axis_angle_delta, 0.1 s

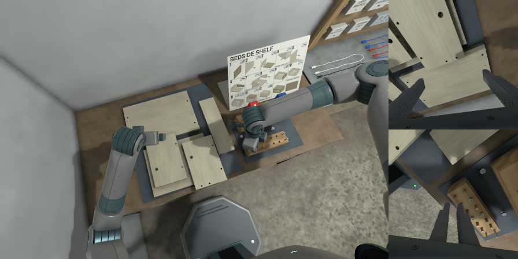R 431 -220 963, -22 -22 -95, 71 -70 0, 16. L 600 218 1036, 33 -9 -94, 25 97 0, 128. Base. Camera 301 112 1810, 33 -11 -94, -31 -95 0

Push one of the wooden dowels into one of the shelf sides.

right position: 0.1 -0.2 -2.8; rotation: -0.87 -0.49 -0.08 0.2
left position: 0.0 0.0 0.0; rotation: 0.96 0.29 -0.01 0.1
base: 0.0 0.0 0.0
